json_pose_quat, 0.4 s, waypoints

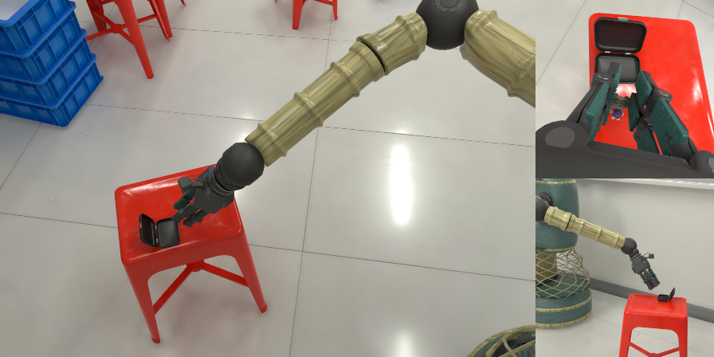R 967 -275 539, 62 9 -78, 13 -99 0, 21. Camera 668 249 1419, 11 -59 -80, -99 -15 -3
{"arm": {"position": [0.967, -0.275, 0.539], "rotation": [0.023, -0.941, -0.063, -0.332], "gripper": 0.021}}

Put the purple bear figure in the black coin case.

{"arm": {"position": [1.006, -0.263, 0.540], "rotation": [0.063, -0.926, -0.171, -0.331], "gripper": 0.017}}
